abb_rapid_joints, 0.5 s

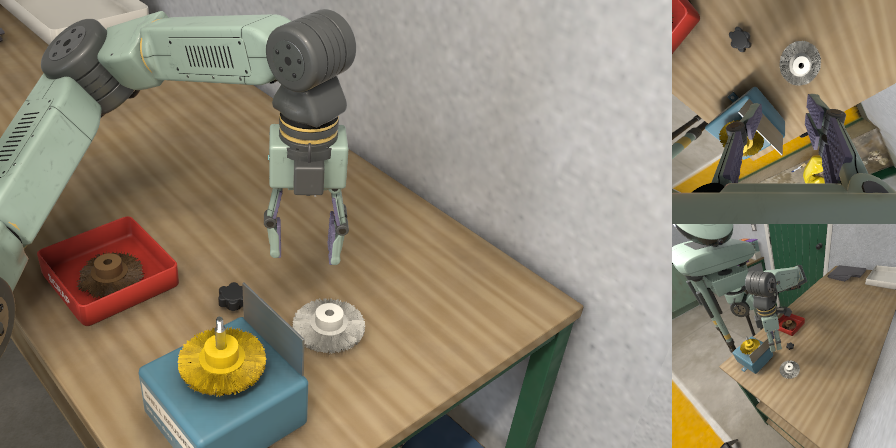R joints -52 110 63 108 61 107 -132, 624 -52 1027, -1 0 -100, 92 -39 -1, 56. Torso joints 591. Base. Camera 312 -716 1610, 37 70 -60, 90 -44 4
MoveAbsJ [-52.0,110.4,63.3,107.7,60.7,107.3,-132.3], vmax, fine, tool0;
g_MoveTo 56.5;
Set_torso [591.2];
Set_base [0.0,0.0,0.0];

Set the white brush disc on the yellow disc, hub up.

MoveAbsJ [-53.4,105.5,75.7,108.5,70.6,98.2,-125.6], vmax, fine, tool0;
Set_torso [592.1];
Set_base [-0.1,0.0,0.0];
